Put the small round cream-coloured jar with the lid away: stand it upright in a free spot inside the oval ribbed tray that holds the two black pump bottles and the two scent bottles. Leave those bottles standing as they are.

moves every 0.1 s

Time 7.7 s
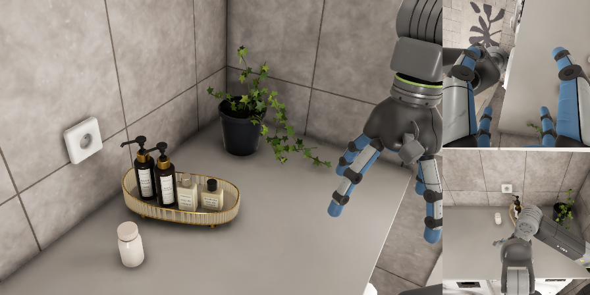C535 R559594355491599486458510590150t500414647i586500647m500586647r414500647e635574405

hold
Ri503500499r497500499
Ri511500495r489500495
Ri517500491r483500491
Ri521500487r479500487
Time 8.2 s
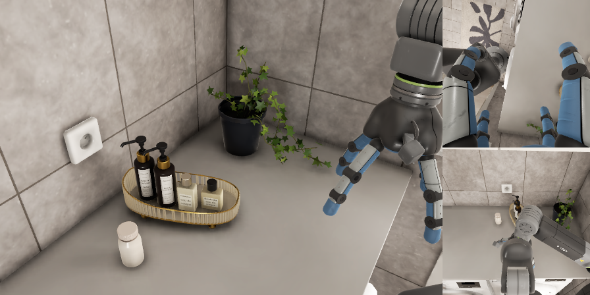C535 R559594355491599486458510590150t500414647i598500641m500586647r402500641e635574405

Ri517500489r483500489
Ri511500492r489500492
Ri507500494r493500494
hold
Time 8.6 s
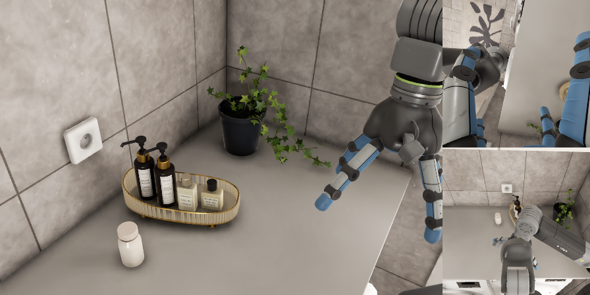C535 R559594355491599486458510590150t500414647i612500631m500586647r388500631e635574405

Rt500501500
R495502501500501500500t500506500m500494500
R488505504499504500500t500511500m500489500
R476509507498507500500t500511500m500489500
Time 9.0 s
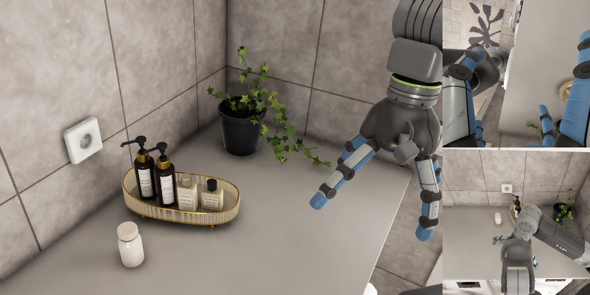C535 R557595356491599485460510591138t500423647i614500629m500577647r386500629e635574405

R466512511497511500500t500509500m500490500
R455515514496515500500t500507500m500489500
R447517517495519501500t500505500m500489500e476501497
R441518519495522501500t500505500m500490500e470505499
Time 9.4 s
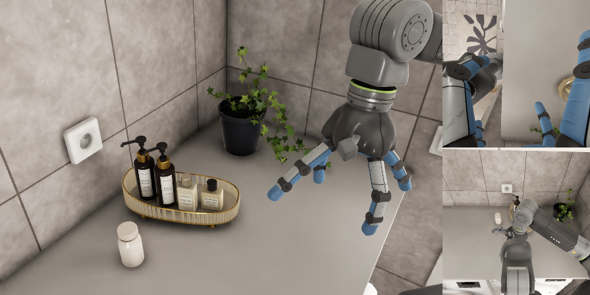C535 R544600360489598483474514596117t500432647i614500629m500564647r386500629e630573404

R439518519494524501500t500506500m500489500
R439517519494525500500t500507500m500489500
R441516519494525500500t500508500m500490500
R443515519494525501500t500508500m500496500
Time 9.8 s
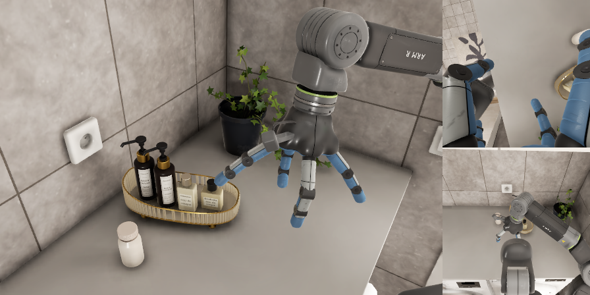C535 R525605367484597480500520598096t500440647i614500629m500553647r386500629e620575403

R444515518494525501500t500508500m500496500
R444515518494525501500t500508500
R445515518494525501500t500499500i500500501m500493499r500500501
R445515518494525501500t500512498i498500502m500477495r502500502
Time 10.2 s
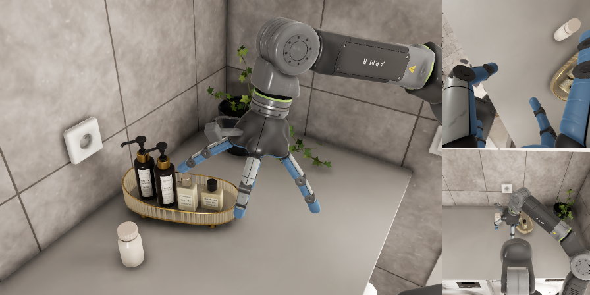C535 R508609373478595479525527593085t500447647i615500629m500547647r385500629e609577401

R446515517494525501500t500503499i500500501m500496499r500500501
R445516517494525501500t500502500m500507501
R444517517494525501500i501500499m500513502r499500499
R443519517495525501500
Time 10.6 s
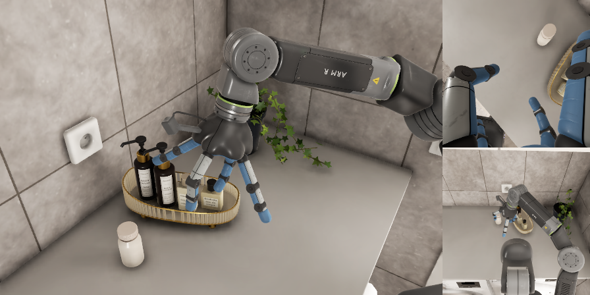C535 R492614379472594479548533581082t500450647i613500631m500548647r387500631e598582399

R443521517495525500500i502500498r498500498
R442526516495525500500
R442530515494525501500
R447534513495523501500
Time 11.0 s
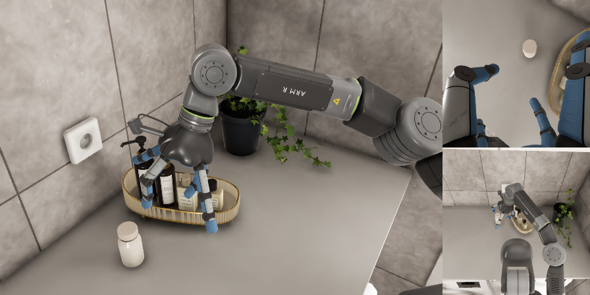C535 R474622385466592482568537564084t500450647i613500631m500550647r387500631e584591393

R455536510495520501500
R467535507496516501500
R477532504497512501500
R487524501499508500500
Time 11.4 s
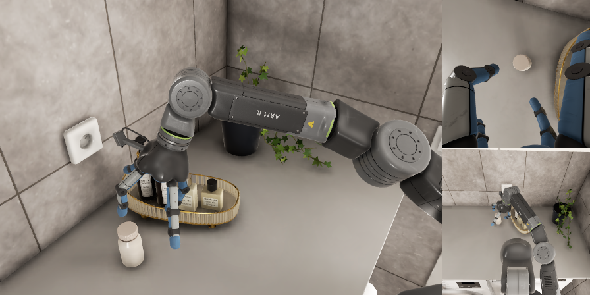C535 R464632388463591484577540549084t500450647i613500631m500550647r387500631e575600388

hold
R497507499500502500500
R499502500
hold
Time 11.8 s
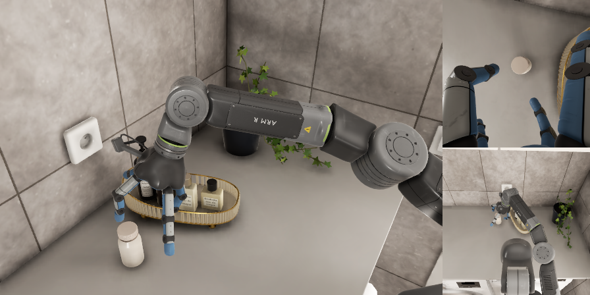C535 R462635388462591485579540547084t500450647i613500631m500550647r387500631e574601389

hold
R499499500
R492501502501501501500
R485503504501502502500t500503500i502500498m500497500r498500498
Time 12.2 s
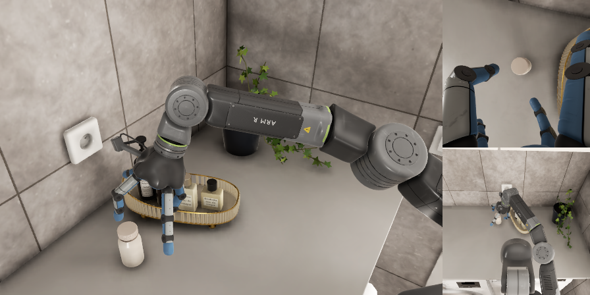C535 R461635388462591485578540547083t500450647i613500631m500550647r387500631e574601388

R479513504501504503500t500505499i501500499m500493499r499500499
R478523504501505503500t500502500i502500498m500498500r498500498
R481535502502507501500t500501500m500499500
R485541501502507499500t500506499i501500499m500492499r499500499
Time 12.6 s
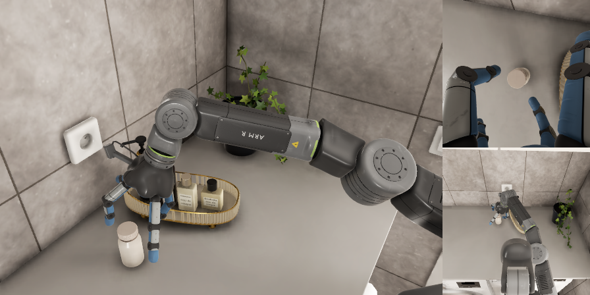C535 R455642390459591489580541543076t500454647i612500632m500546646r388500632e569606384

R489541499501507498500t500502500i503500498m500498500r497500497
R493537499501505498500t500504500m500496500r497500497
R495529499501504498500t500504501m500497501
R497522499501503498500t500502500m500500501
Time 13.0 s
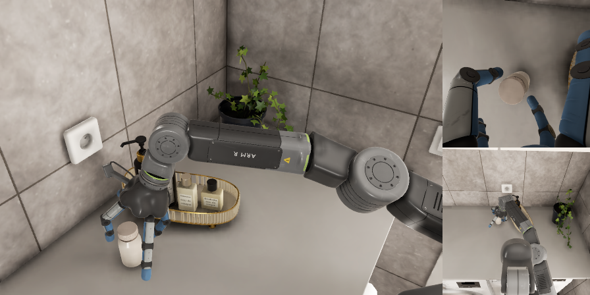C535 R453653389461592492583539539065t500459647i614500630m500541646r389500632e567611384

R498513499t500505499i499500501m500492499r498500498
R499507500t500501500i501500500m500498500r497500497
Rt500506499i499500501m500492498r498500498
Rt500501501i500500499m500499501r496500496
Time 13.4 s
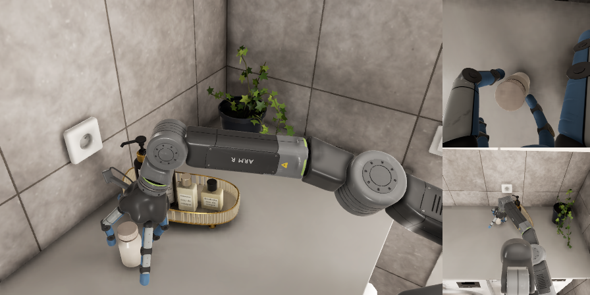C535 R452655389461592493584538538056t500463646i613500630m500536646r390500633e566612383

Rt500504501m500496501
Rt500503501m500497501
Rt500505500m500495500r496500496
Rt500506500m500494500
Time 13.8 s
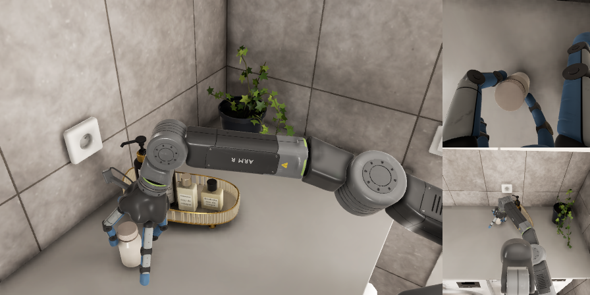C535 R452655389462592493584538538048t500468647i610500633m500532647r390500633e566612383

Rt500506500m500494500
Rt500504498m500494498
Rt500510496i502500498m500485494r498500498
Rt500516493i498500501m500476489r502500501
Rt500518492i496500503m500475488r504500503
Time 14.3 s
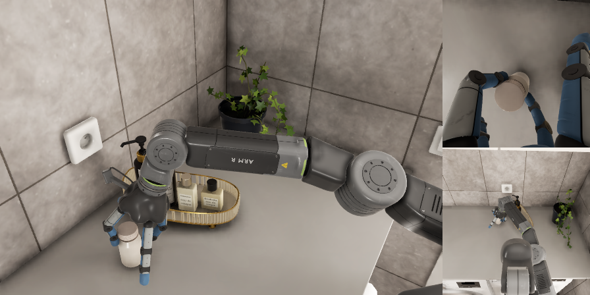C535 R452655389462592493584538538044t500470647i608500635m500530647r392500635e566612383

Rt500518492i495500503m500474488r505500503
Ri497500502r503500502
Ri499500501r501500501
Rt500517493
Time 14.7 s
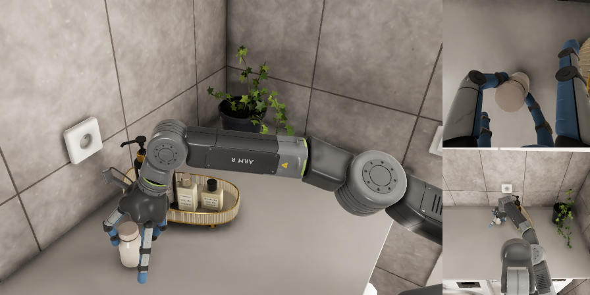C535 R452655389462592493584538538043t500470646i599500641m500530646r401500641e566612383

hold
hold
R500492500
R500482500500500501500
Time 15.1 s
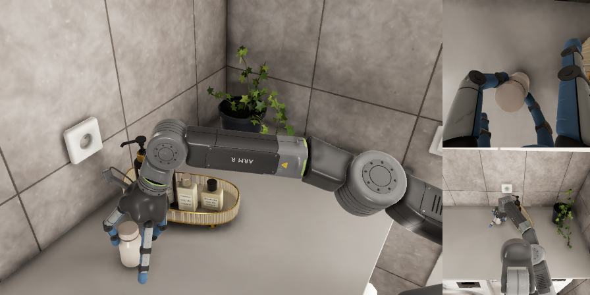C535 R453655389462592493584538538043t500470646i602500640m500530646r399500640e566612383

R501468501500501502500
R502457502500503504500
R503445504500507505500
R504436505500511506500
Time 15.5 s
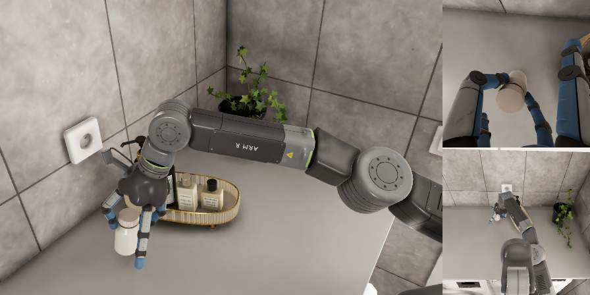C535 R453642390458590494584541535039t500472646i602500640m500527646r398500640e567609381

R506431508500514507500
R509429510500516508500
R511428514500517508500
R514429517500518508500
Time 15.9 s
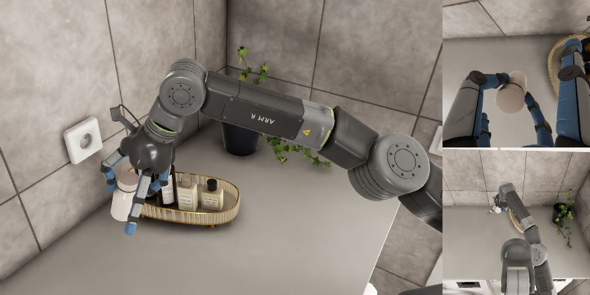C535 R455620393450587502585548521039t500472646i602500640m500527646r398500640e570600379

R516431521500519508500
R520434526500519509500
R523438531500519508500
R527444537499519507500
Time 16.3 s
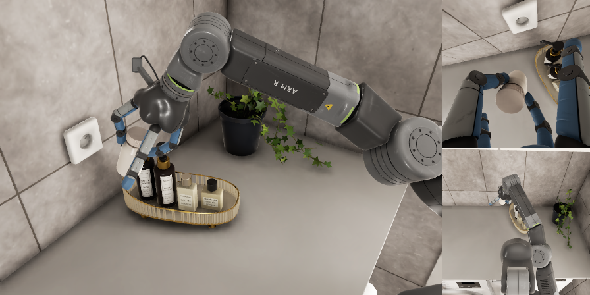C535 R461600401445582513583555504039t500472646i602500640m500527646r398500640e575592379

R531453543499519504500
R535463550498519502500
R538479553498518498500
R538495554497516495500
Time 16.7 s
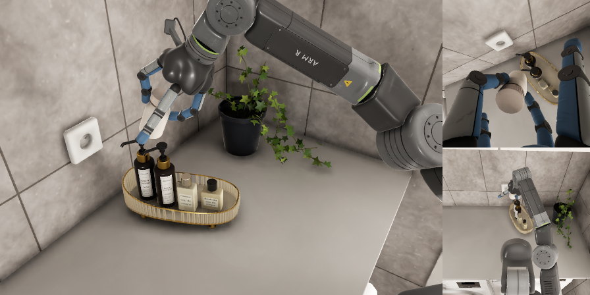C535 R473589416447582523581557487039t500472646i602500640m500527646r398500640e581586381

R534511548497514493500
R528521541496511492500
R521524530497508494500
R515523521e520492519
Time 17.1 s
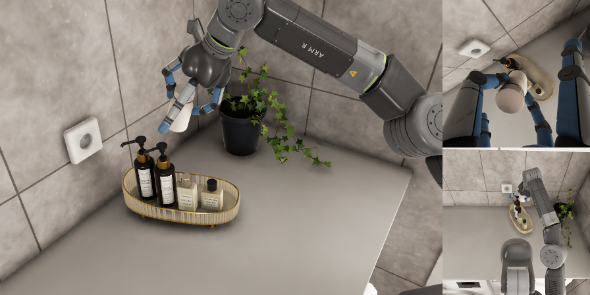C535 R482595428455586525583550475039t500472646i602500640m500527646r398500640e586585388

R510516512
hold
hold
R501501501
